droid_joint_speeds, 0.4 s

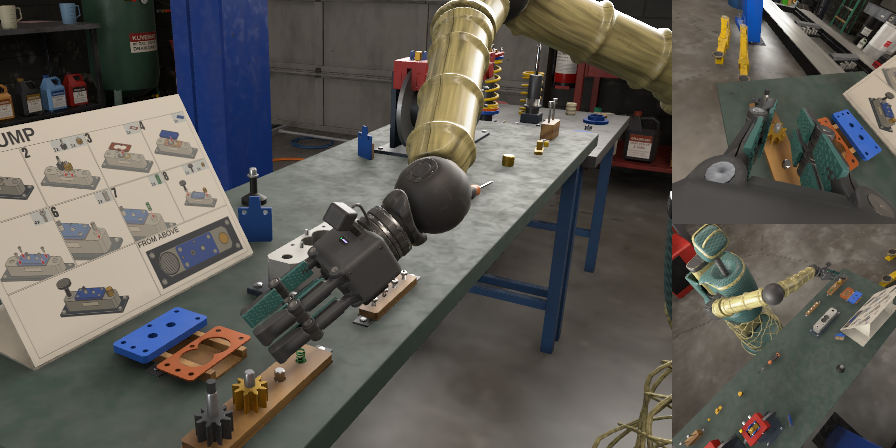R joints 116 -19 68 91 46 43 98, 619 551 101, 57 63 -53, 74 -67 1, 30. Torso joints 468. Camera 326 1094 453, 35 -87 -36, -93 -38 0

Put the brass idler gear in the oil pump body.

[-0.17, -0.05, 0.00, -0.15, -0.06, -0.01, -0.08, 0.73, 0.001]
